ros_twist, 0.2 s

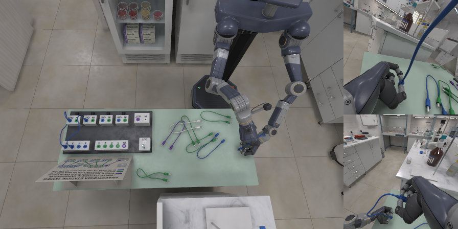R 690 -111 1107, -2 55 -83, 100 2 0, 2, tips 17 34 106, 19 57 108, 7 45 63, -10 43 56, -22 42 51. L 690 -59 777, -1 -89 -45, -100 5 -9, 2, tips 17 -34 106, 23 -57 109, 7 -45 63, -10 -42 57, -21 -42 51. Base. Camera 897 -564 1963, -36 4 -93, 1 100 4

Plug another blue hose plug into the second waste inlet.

right_twist: {linear: {x: -0.004, y: -0.004, z: -0.187}, angular: {x: -0.26, y: -0.02, z: 0.16}}
right_gripper: {position: 0.000}
right_thumb: {thumb_x: 0.000, thumb_y: 0.000, thumb_z: 0.000}
right_index: {index_x: 0.000, index_y: 0.000, index_z: 0.000}
right_middle: {middle_x: 0.000, middle_y: 0.000, middle_z: 0.000}
right_ring: {ring_x: 0.000, ring_y: 0.000, ring_z: 0.000}
right_little: {little_x: 0.000, little_y: 0.000, little_z: 0.000}
left_twist: {linear: {x: -0.023, y: 0.060, z: 0.067}, angular: {x: 0.19, y: 0.05, z: 0.13}}
left_gripper: {position: 0.000}
left_thumb: {thumb_x: -0.003, thumb_y: 0.018, thumb_z: 0.008}
left_index: {index_x: -0.004, index_y: -0.020, index_z: 0.010}
left_middle: {middle_x: 0.000, middle_y: 0.000, middle_z: 0.000}
left_ring: {ring_x: 0.002, ring_y: -0.008, ring_z: -0.003}
left_little: {little_x: 0.000, little_y: 0.000, little_z: 0.000}
cmd_vel: {linear: {x: 0.000, y: 0.000}, angular: {z: 0.00}}
